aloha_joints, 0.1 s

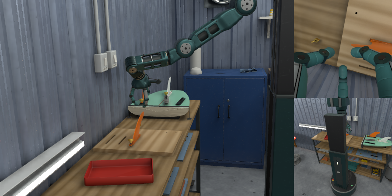R joints -16 51 32 -42 -109 -53, 584 46 176, 5 -18 -98, 38 91 -15, 37, tips 0 -27 152, 23 13 153, -23 13 152. Torso joints 835. Base. Camera 202 1680 587, 21 -95 -22, -98 -20 -4
[-0.286, 0.885, 0.559, -0.737, -1.896, -0.930, 0.25, 0.000, -0.027, 0.152, 0.023, 0.013, 0.153, -0.023, 0.013, 0.152, 0.835, 0.000, 0.000, 0.000]

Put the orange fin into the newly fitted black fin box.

[-0.400, 0.798, 0.746, -0.830, -1.803, -1.270, 0.25, 0.000, -0.027, 0.153, 0.023, 0.013, 0.153, -0.023, 0.013, 0.152, 0.835, 0.000, 0.000, 0.000]
